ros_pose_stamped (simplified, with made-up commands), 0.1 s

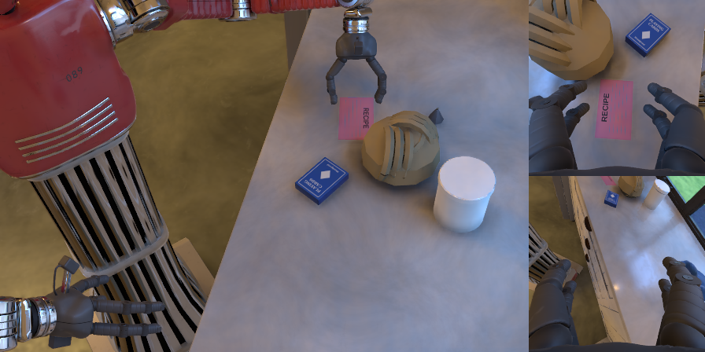R 542 -61 232, -7 74 -67, 87 37 32, 126, tips 18 -74 147, 18 74 147, -18 74 147, -18 -74 147. L 274 612 93, 46 -32 -83, -57 -82 0, 86, tips 18 51 147, 18 -51 147, -18 -51 147, -18 51 147. Camera 1138 -55 1212, -56 26 -79, 52 85 -9
right_pose: {position: {x: 0.5417, y: -0.0611, z: 0.2320}, orientation: {x: -0.448, y: -0.796, z: -0.334, w: 0.234}}
right_gripper: {position: 0.1261}
right_thumb: {thumb_x: 0.0184, thumb_y: -0.0738, thumb_z: 0.1467}
right_index: {index_x: 0.0184, index_y: 0.0736, index_z: 0.1467}
right_middle: {middle_x: -0.0184, middle_y: 0.0736, middle_z: 0.1467}
right_ring: {ring_x: -0.0184, ring_y: -0.0736, ring_z: 0.1467}
left_pose: {position: {x: 0.2741, y: 0.6115, z: 0.0930}, orientation: {x: 0.914, y: -0.283, z: 0.279, w: 0.086}}
left_gripper: {position: 0.0860}
left_thumb: {thumb_x: 0.0184, thumb_y: 0.0514, thumb_z: 0.1470}
left_index: {index_x: 0.0184, index_y: -0.0506, index_z: 0.1468}
left_middle: {middle_x: -0.0184, middle_y: -0.0506, middle_z: 0.1468}
left_ring: {ring_x: -0.0184, ring_y: 0.0506, ring_z: 0.1468}

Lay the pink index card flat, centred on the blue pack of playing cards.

right_pose: {position: {x: 0.5423, y: -0.0613, z: 0.2318}, orientation: {x: -0.448, y: -0.796, z: -0.334, w: 0.234}}
left_pose: {position: {x: 0.2709, y: 0.6170, z: 0.0656}, orientation: {x: 0.910, y: -0.308, z: 0.262, w: 0.089}}
left_gripper: {position: 0.0818}
left_thumb: {thumb_x: 0.0184, thumb_y: 0.0534, thumb_z: 0.1470}
left_index: {index_x: 0.0184, index_y: -0.0496, index_z: 0.1468}
left_middle: {middle_x: -0.0184, middle_y: -0.0496, middle_z: 0.1468}
left_ring: {ring_x: -0.0184, ring_y: 0.0496, ring_z: 0.1468}
